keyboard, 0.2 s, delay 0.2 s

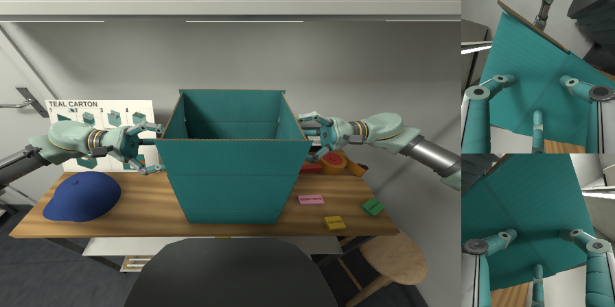R 170 295 358, -99 11 0, -5 -49 87, 80, tips 0 -48 147, 41 24 146, -41 24 146. L -161 296 317, 99 12 0, -6 49 -87, 80, tips 0 48 146, 42 -24 147, -41 -24 146. Base. Head 0 45. Camera 1376, 0 71 71, 100 0 0

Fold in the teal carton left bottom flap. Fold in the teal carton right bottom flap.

R> a3 s1 l6 L> d3 j5
